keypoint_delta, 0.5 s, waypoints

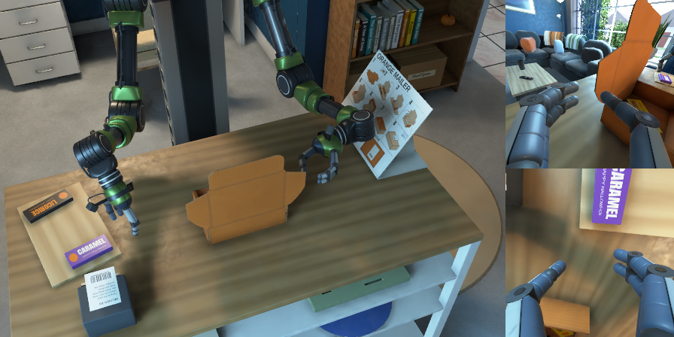R -372 1147 975, 0 100 0, -69 0 72, 69, tips 0 -44 145, 12 43 147, -12 42 147. L 150 1088 1091, -42 16 -89, -90 0 43, 31, tips 0 24 145, 12 -24 146, -12 -24 147. Base. Camera 1241, -1 70 72, 100 2 0

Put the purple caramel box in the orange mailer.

R390508460493500488507500512t500500500i500499500m500499500 L500500500504500498496500502t500500500i500500500m500500500 B500500500
